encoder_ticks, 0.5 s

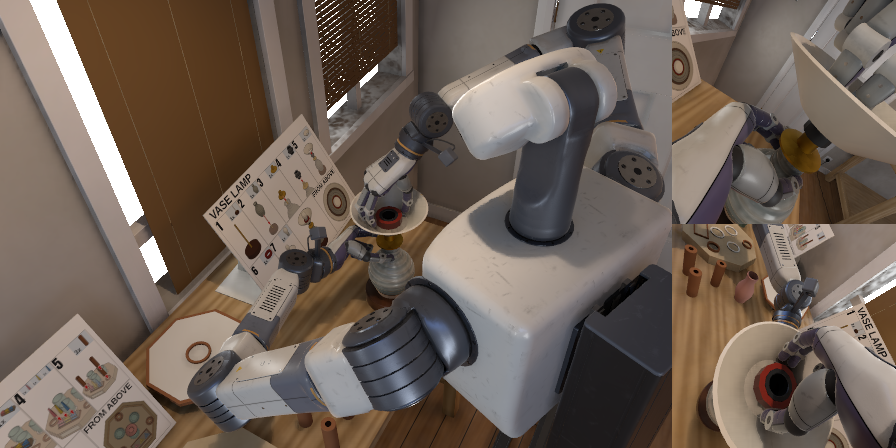R joints 112 48 -120 120 104 -36 -13, 450 -95 259, 0 -1 -100, 27 96 -1, 62, tips 15 8 124, 23 85 125, 6 85 125, -10 40 66, -21 39 59. L joints 47 28 -75 86 132 -35 -7, 452 -93 158, -60 -74 -31, -77 63 0, 36, tips 14 -20 124, 24 -69 126, 6 -73 126, -10 -43 56, -22 -42 51. Torso joints 771. Base. Camera -247 485 1066, 62 -40 -67, -61 -79 -9
3328,2599,681,3409,3236,1640,1903,62,15,8,124,23,85,125,6,85,125,-10,40,66,-21,39,59,2587,2370,1198,3025,3546,1649,1972,36,14,-20,124,24,-69,126,6,-73,126,-10,-43,56,-22,-42,51,771,0,0,2048

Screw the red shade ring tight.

3109,2493,939,3163,3502,1191,1151,63,15,7,124,23,86,125,6,85,125,-10,40,66,-21,39,59,2590,2371,1196,3028,3545,1650,1977,21,17,-46,117,22,-57,122,5,-60,122,-10,-43,56,-21,-41,51,769,0,0,2048
